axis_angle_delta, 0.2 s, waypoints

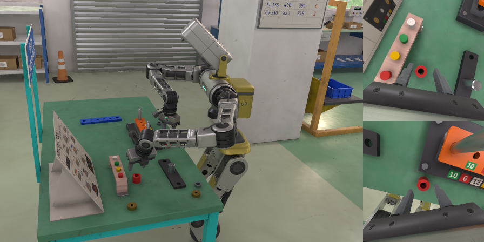R 283 19 66, 0 0 -100, 64 -77 0, 52. L 456 334 75, 17 -47 -87, -94 -35 0, 52. Base. Camera 505 1632 861, -16 -90 -40, -99 15 6

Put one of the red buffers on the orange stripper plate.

right position: 0.0 -0.1 0.0; rotation: 0.79 0.02 0.61 0.2
left position: 0.1 0.4 -0.5; rotation: -0.32 -0.32 0.89 0.3
base: 0.0 0.0 0.0
